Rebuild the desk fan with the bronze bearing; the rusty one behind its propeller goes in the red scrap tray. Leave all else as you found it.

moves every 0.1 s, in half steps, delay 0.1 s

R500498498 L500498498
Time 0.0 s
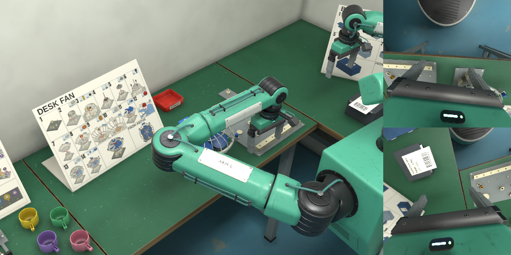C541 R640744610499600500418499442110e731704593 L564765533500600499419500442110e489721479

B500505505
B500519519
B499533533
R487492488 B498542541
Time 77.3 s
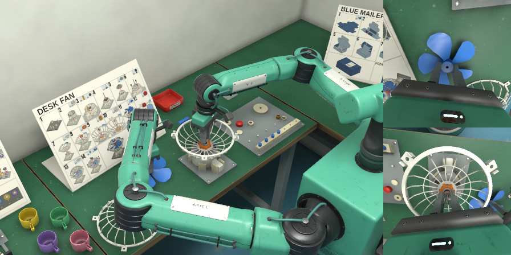C541 R515771545500600500446500416016e600720583 L468789528501600501546500411029e470727434

R503494499
R503482499 L504500500
R502468501 L504500500500500500513
R502454501
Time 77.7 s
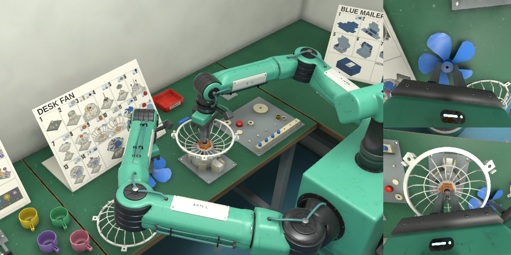C541 R515769545500600500446500416016e600719583 L468790528501600501546500411029e470727434

R502448501
R506444502
R514446508
R538464528
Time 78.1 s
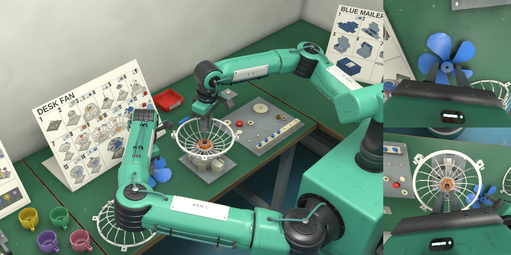C541 R516757545500600500446500416016e600714582 L468790528501600501546500411042e470727434

R563486547 L502494501
R578502562e576502546 L504478502
R583512566 L508458501
R584520564 L521432506
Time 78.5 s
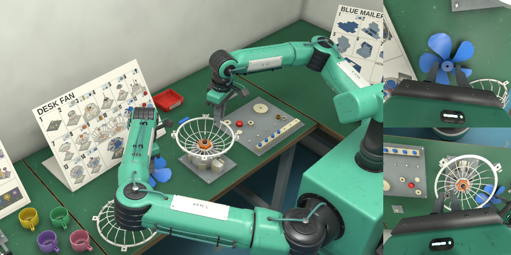C541 R529755556499600500446499416016e613712589 L468787528501600501546500411042e470726434

R581532561 L537412511499500502486e508460518
R574548556 L550404516e511452526
R566564550 L559408520e513456531
R557576545 L572422525e515462536
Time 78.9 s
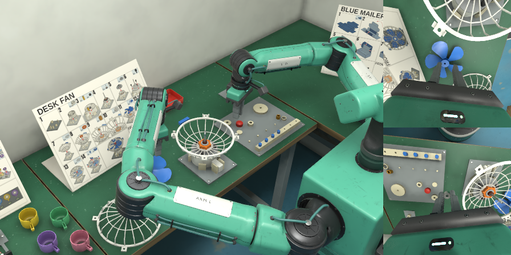C541 R546764569499600500446499416016e632717598 L477768531500600501546500411028e471718436

R551584538 L584440527e518468546
R547586534 L593458531e520476551
R542582530 L601472532e522482557
R527568519 L603482533e525482560
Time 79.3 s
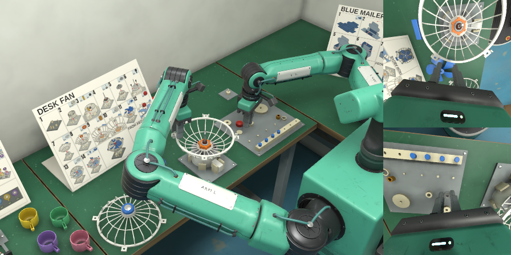C541 R557783578500600499446499416016e645727602 L496756538500600500546500411028e475710445

R511550509 L598490531
R504532502 L575508522
R501516498 L550530514499500497500
R500506496 L526548506
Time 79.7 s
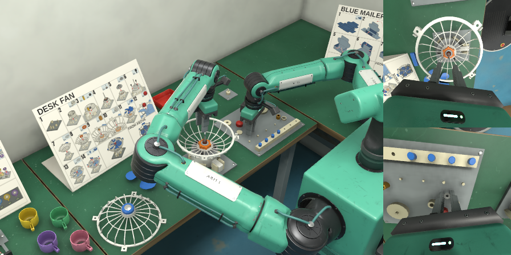C541 R559793580500600500446499416016e650733602 L514757544500600500546500411028e480707456

L509558499
R501500498 L502552496
L500536496
L501518498
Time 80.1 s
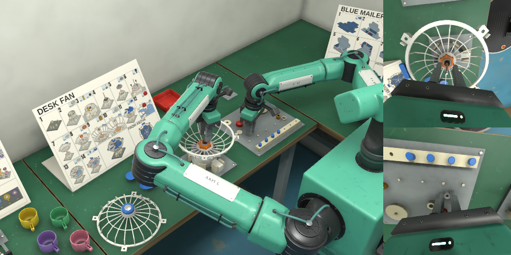C541 R559794580500600500446500416016e650733602 L516768544501600499546499411028e479713459

hold
L501500498
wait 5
L499498497
hold
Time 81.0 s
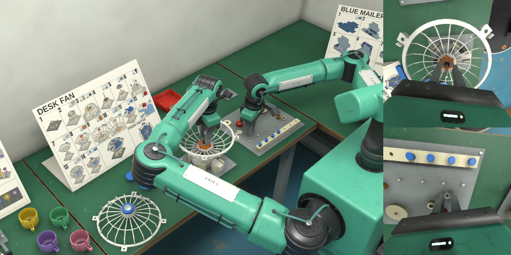C541 R559794580500600500446499416016e650733602 L516770544501600499546499411028e479715459

hold
hold
L501506498
R501500498500500500514 L501512498
L501512498
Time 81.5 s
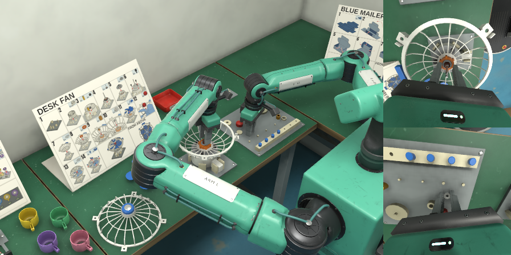C541 R559794580500600500446499416017e650733602 L516771544501600499546499411028e479715458

L501508498e501500503
L501504498
L501500498500500500472
hold
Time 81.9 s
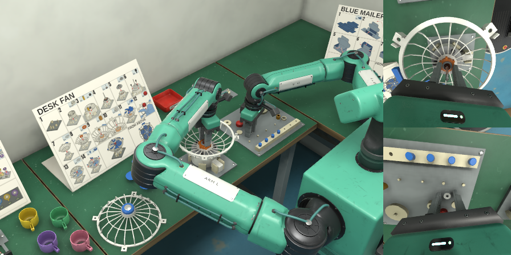C541 R559794580500600499446499416030e650733602 L516773544501600499546499411028e479715459

hold
hold
R501494498 L502496496
R501482498 L502484496
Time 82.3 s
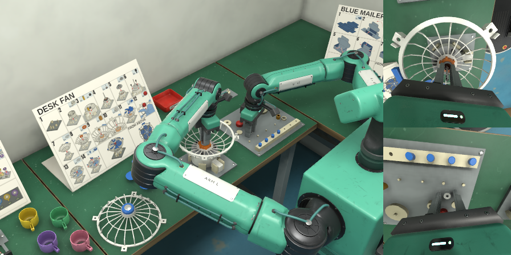C541 R559794580500600499446499416030e650733602 L516773544501600499546499411014e479715459

R506470502 L501468498
R526464517 L500454500
R550464535500502500497 L501448498
R568474551 L501446498
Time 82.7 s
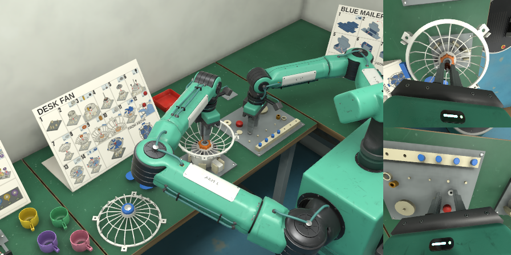C541 R563788583499600500446499416030e653731603 L516766544501600499546499411014e479713458

R576484557 L500446500
R579490560e583494493 L495448511504506502500e505490504
R579492560 L488454523507516505500e513478512
R568500551 L477476547510530508500e516486524
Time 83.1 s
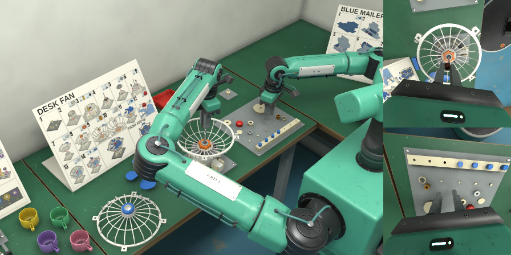C541 R580785596499600499445499416027e671730602 L515754546500600501542501409014e480708458

R553510539 L468494573515544510500e516506535
R530520521 L464510585518552514500e515516536
R509522506 L461516586519554516500
R501512498 L459518585518552518500
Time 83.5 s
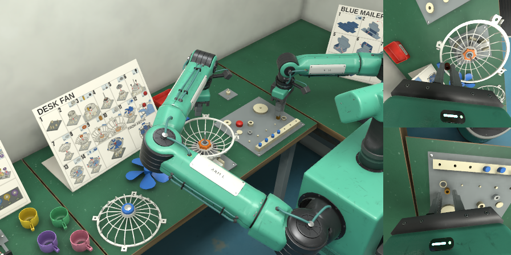C541 R590788603499600499445499416027e683730600 L508754563494599513509514401014e484708465

L461522586518552520500
L461526586517552522500
L461532586515552526500e523526539
L461536586515550528500
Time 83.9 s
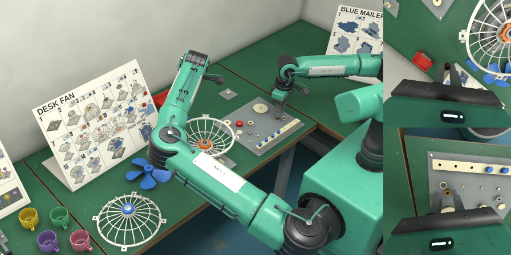C541 R590789603499600499445499416027e683731600 L500759582489595528468524408014e488714473

L463538586514550529500
R499500497 L463542586513550531500
L461542586514548534500
L461540586514546536500e544542550
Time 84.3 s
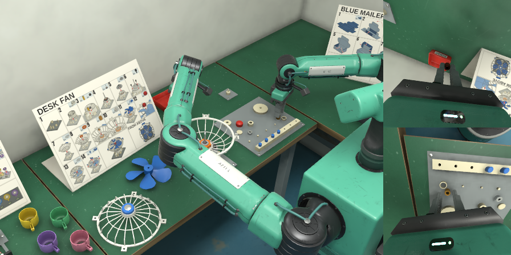C541 R589790603499600499445499416027e683731600 L491769602482588543432520430014e494721483

L464538585512544535500e557542557
L465536581510540534500e569550565
L469538572508532529500e586554565
L479530547505518519500e583538557
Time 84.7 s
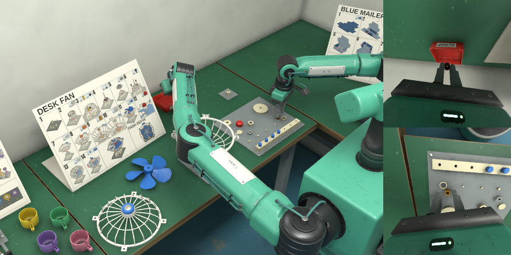C541 R589789603499600499445499416027e683731600 L483778621478580556410505456014e506730495

L488522525504508510500
L494508509
hold
hold
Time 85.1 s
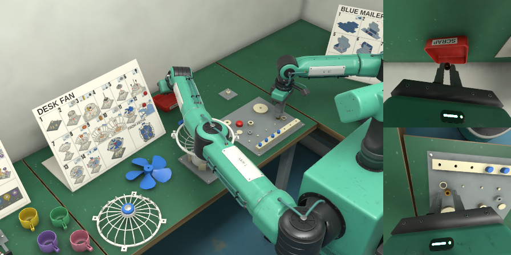C541 R589789603499600499445499416027e683731600 L481782627476577559407500462014e518735503

L500498494
hold
hold
hold
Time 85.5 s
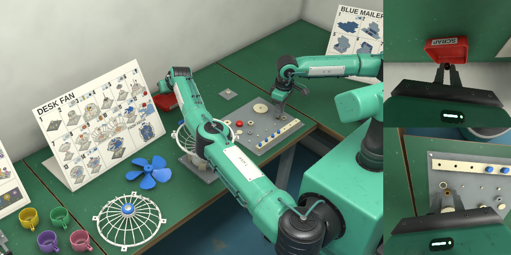C541 R589790603499600499445499416027e683731600 L481783627476577559408500462014e520736504

hold
hold
R500496496
R498496495
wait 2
L503498493
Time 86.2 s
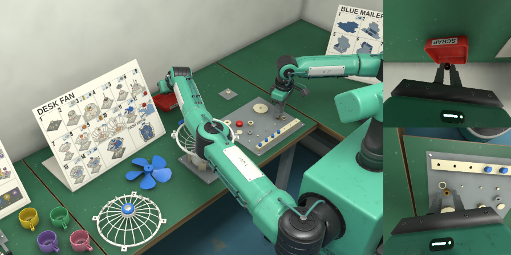C541 R589789603500600499445499416027e682731600 L481783627476577559408500462014e520736504

L505508493
L504518495
L504526495
L504528495
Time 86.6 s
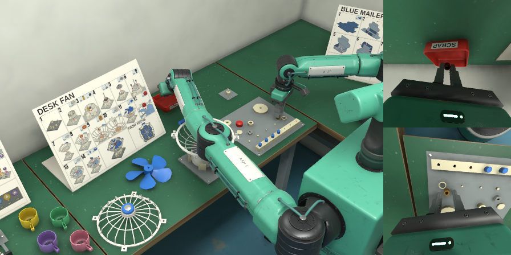C541 R589789603499600499445499416027e682731600 L481786627476577559408501462014e520737504

L503524493
L501518492
L501512492
L503508493
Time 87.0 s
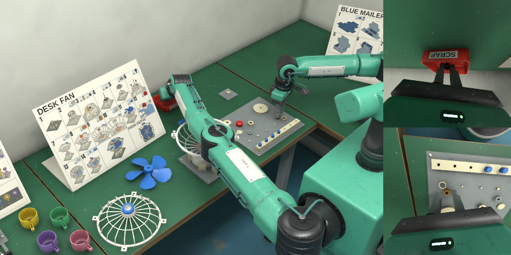C541 R589789603500600499445499416027e682731600 L481791627476577559408501462014e523740506

hold
L504500491500500500510
R499504497 L504498491500500500507
R497510497
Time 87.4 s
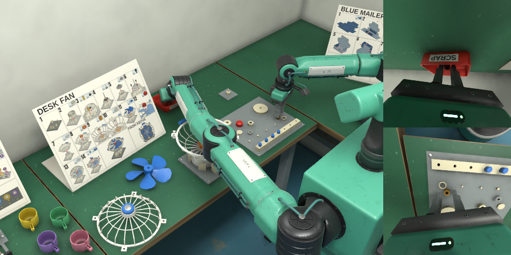C541 R589789603499600499445499416027e682731600 L481793627476577559407500462024e525741506

R498512495 L501496492
R500510496
hold
R501500498502500501473 L504494491
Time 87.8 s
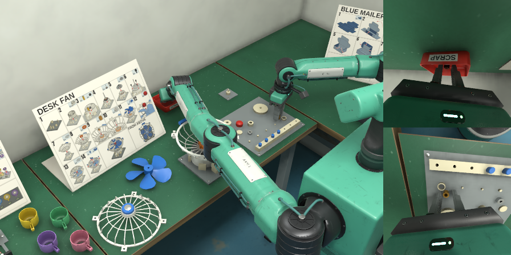C541 R589792603500600499445499416027e682732600 L481793627476577559408501462021e526741507

L505480487
L506464481
L508448475
L511440472499498497500
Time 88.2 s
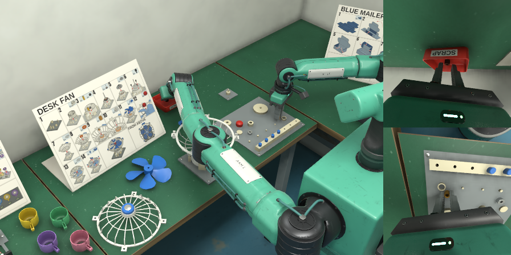C541 R589793603499600500445500416014e682732600 L482787625476577559408500462021e517739502

L514446456497490490500
R501494498 L515456437497482481520e438460451
R497480497 L515460415496472472500e433456443
R491464490 L518460402494464467500e436458433
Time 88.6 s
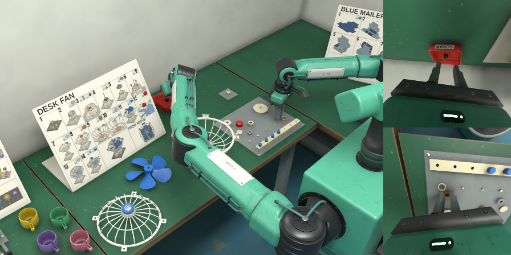C541 R589792603499600500445500416014e682732600 L485776615477580555412508452041e503730492

R470450473 L520460396492460467500
R446440457 L519458395489460468500
R432442444 L514462396489458468500
R427450440e416474509 L507466397489456469500e466472445
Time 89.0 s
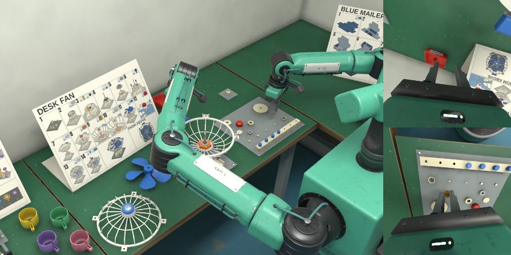C541 R580781596499600500445500416014e676729601 L489767593482588544434522428041e489721477

R425452440e410472504 L501470397488454471500
R426452438e409474500 L494472396487452473500
R426452438 L483478398487452473500
R425452440 L473484401486452475500
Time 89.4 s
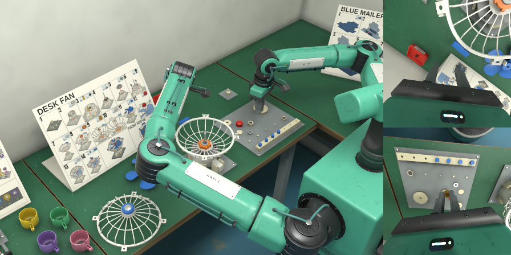C541 R564770583500600500445500416014e657723602 L488761570487594531469525408041e481715463

R423452439 L464490401484452476500
R426454438 L459498404482452480500e479498444
R426458438 L455520408485454483500e480506449
R424460437 L455542415484456485500e481520451
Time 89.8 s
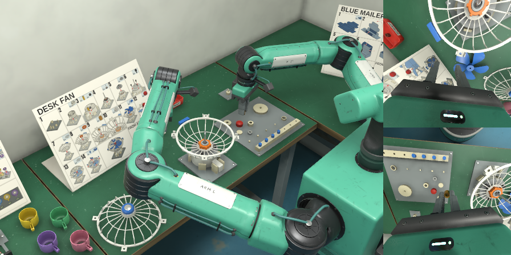C541 R547760570500600500445500416014e637717599 L480760549494598516507517402041e475714449

R420468435 L458562423486460488500e483528461
R420474435 L463574431487464490500e486530464
R420478435 L470578440488468493500
R422482436 L476572452489474495500
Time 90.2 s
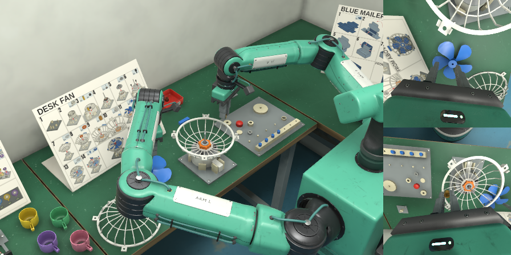C541 R529754556500600500445500416014e617712591 L470775533499600504537504407041e471719438

R434494443 L486556471494486498500
R451506456 L498536488498494499500
R473518476 L503516497
R494524493 L504504502
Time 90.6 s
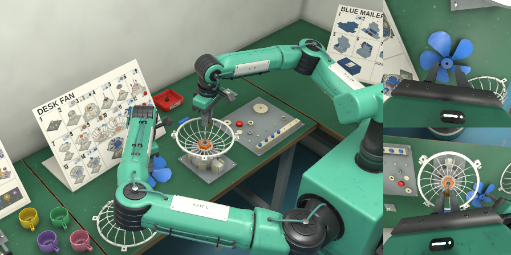C541 R515754544500600500445500416014e601711582 L467786528501600501546500411041e470725434

R502518501
hold
R503498499
hold
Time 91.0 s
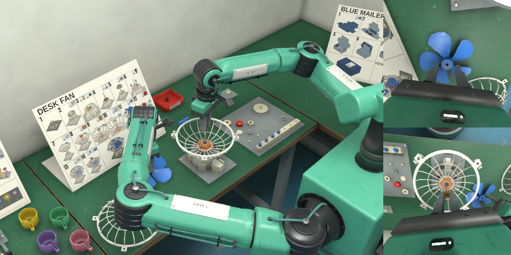C541 R515757544499600500445500416014e600713581 L468787528501600500546500411041e470725434

hold
hold
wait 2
R506498502e500496500 L504496502
hold
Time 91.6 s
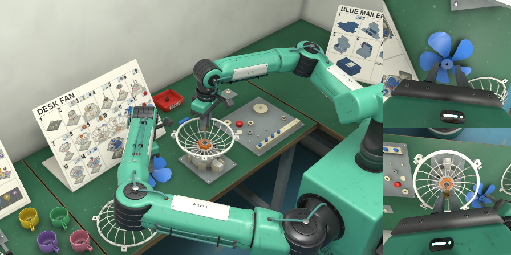C541 R515757544500600500445500416014e600713581 L467787528501600500546500411041e470725434

hold
hold
R504504502
R506510502
R504516502
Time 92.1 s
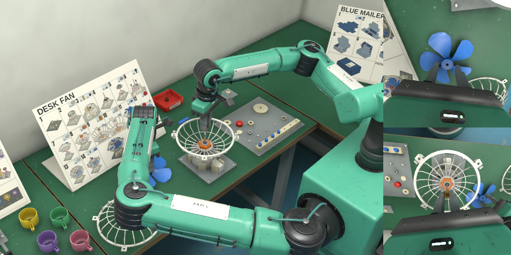C541 R515757545499600500445500416014e600712582 L468787528501600500546500411041e470725434

R502520501
R503528499
R504534500
R504532502
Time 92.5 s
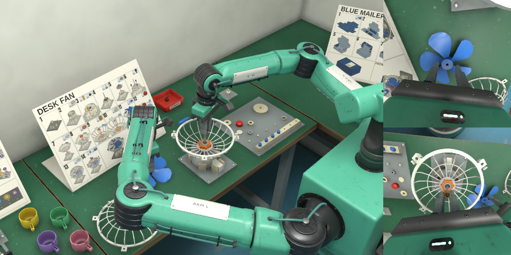C541 R515762545500600500445500416014e600715582 L468786528501600500546500411041e470725434

R502524501
R503512499
hold
R503498499
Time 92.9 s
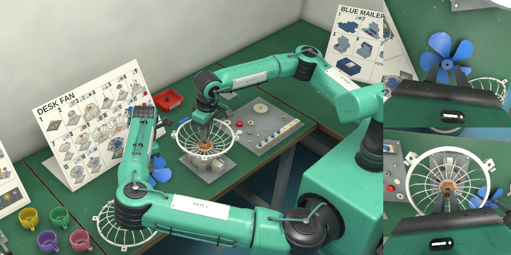C541 R515768545500600500445500416014e601718583 L468787528501600500546500411041e470725434

hold
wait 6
R503500499
R501502498
R501504498500514500500
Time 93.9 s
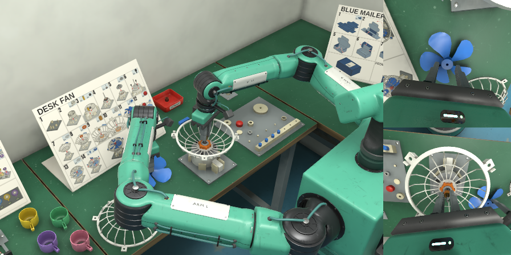C541 R515768545499600500445500416014e600718583 L468786528501600500546500411041e470725434

R503502499500530500500
R504502500500536500500
R506500500500538500500
R502500501500538500500
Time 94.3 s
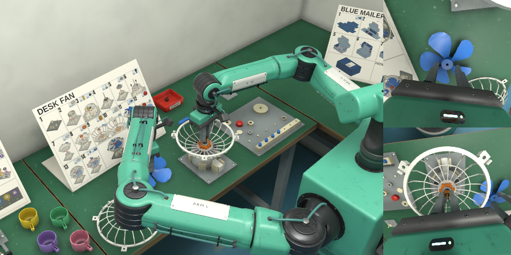C541 R515770545500600500428500430014e600718583 L468786528501600500546500411041e470725434

R497500501500538500500
R499500502500538500500
R506498502500538500500
R507498499499538502500
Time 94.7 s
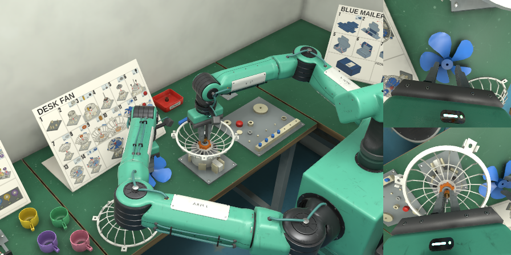C541 R515770545500600500411500454014e600718582 L468787528501600500546500411041e470725434

R502498494499536502500e497492497
R502498496500536500500
R503500499500536500500 L503498499
R504504502500526500500
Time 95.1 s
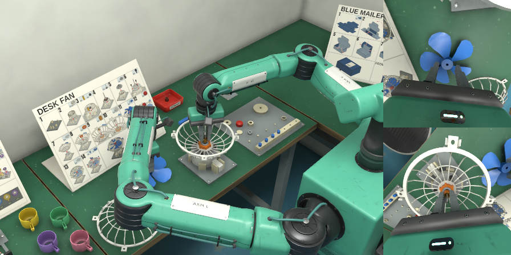C541 R515770544500600500402500481014e600716582 L468786528501600501546500411041e470725434

R504504502500514500500
R504506502500510500500
R504506500500512500500
R504504500500512500500
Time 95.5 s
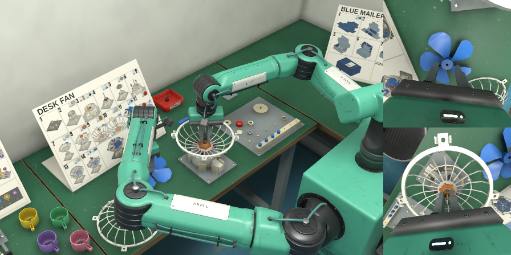C541 R515771545500600500400500494014e600716583 L468787528501600500546500411041e470725434

R504502500500512500500
R503500499500514500500
R500500500500514500500
R500500500500514500500
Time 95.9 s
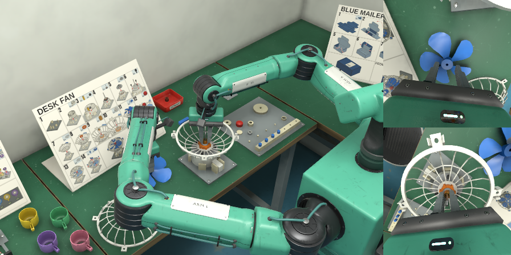C541 R515772545500600500400500504014e600716583 L468786528501600500546500411041e470725434

R504500502499514502500
R504498500499514502500
R502498496500512500500
R502500496500512500500
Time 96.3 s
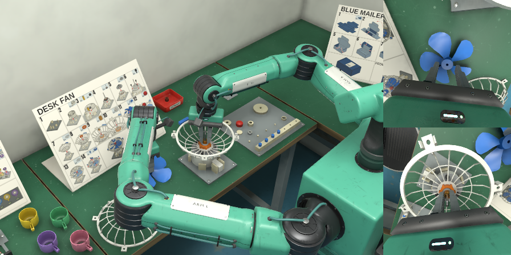C541 R515772545500600500401500515014e601716583 L468787528501600500546500411041e470725434

R503500499500514500500
R504504502
R504506502
hold
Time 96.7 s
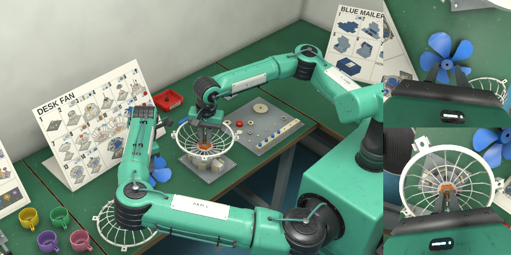C541 R515773545500600500402500522014e600716583 L468787528501600500546500411041e470725434

R503500499
hold
hold
R502500501500500500514
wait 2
